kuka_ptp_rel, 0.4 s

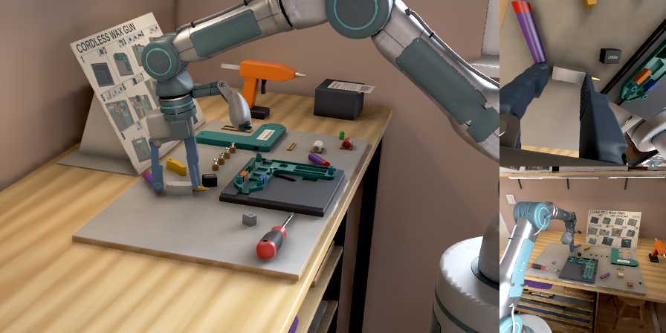R joints 6 46 71 -4 74 -111, 654 -84 42, -19 -6 -98, -94 -28 20, 55. Torso joints 116. Base. Camera 201 1349 628, 22 -91 -35, -97 -25 5

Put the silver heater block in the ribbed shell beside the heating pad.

PTP_REL {A1 0.08, A2 0.15, A3 -0.21, A4 0.00, A5 0.14, A6 -0.08}
GRIP(42.5)
